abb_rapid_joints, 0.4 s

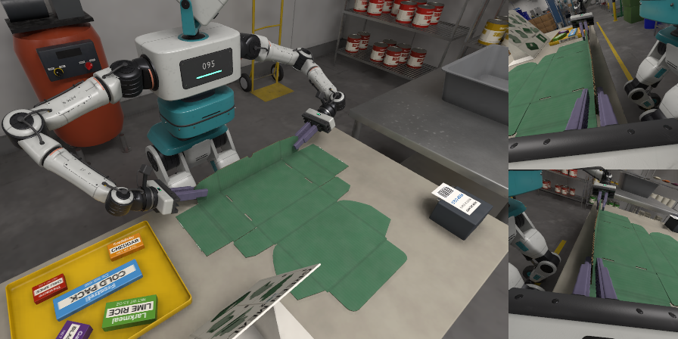R joints 68 80 -99 105 -23 53 -116, 362 -198 43, 3 91 -41, 99 2 12, 10. L joints 9 70 -26 100 -44 69 -101, 369 220 42, 0 -91 -41, -99 5 -12, 17. Torso joints 282. Base. Camera 999 -524 734, -58 49 -65, 64 76 1
T_ROB_R: MoveAbsJ [67.8,80.1,-99.1,105.4,-22.7,52.6,-115.8], vmax, fine, tool0;
T_ROB_R: g_MoveTo 10.0;
T_ROB_L: MoveAbsJ [8.8,70.0,-25.6,99.9,-44.3,68.6,-100.9], vmax, fine, tool0;
T_ROB_L: g_MoveTo 17.4;
Set_torso [281.8];
Set_base [0.0,0.0,0.0];

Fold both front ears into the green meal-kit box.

T_ROB_R: MoveAbsJ [71.6,81.7,-99.3,110.7,-33.4,48.7,-105.1], vmax, fine, tool0;
T_ROB_R: g_MoveTo 10.1;
T_ROB_L: MoveAbsJ [10.6,73.7,-26.8,105.7,-49.7,64.1,-94.5], vmax, fine, tool0;
T_ROB_L: g_MoveTo 17.1;
Set_base [-0.2,0.0,0.0];
